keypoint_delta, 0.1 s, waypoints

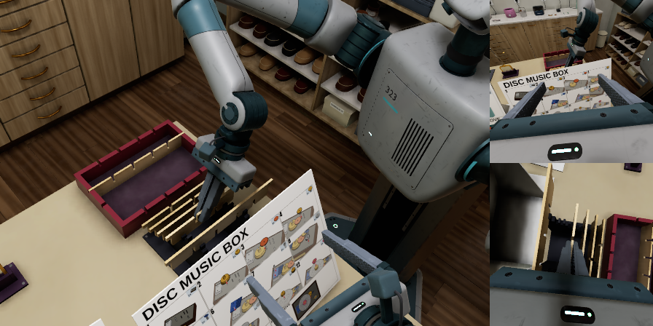R -38 784 507, -28 92 -29, -71 0 71, 4. L 114 585 298, -42 51 75, 84 -11 53, 128. Camera 906, 5 77 64, 100 -7 0

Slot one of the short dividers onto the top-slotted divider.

R500489500497500503504500497 L500500500500500499500500499
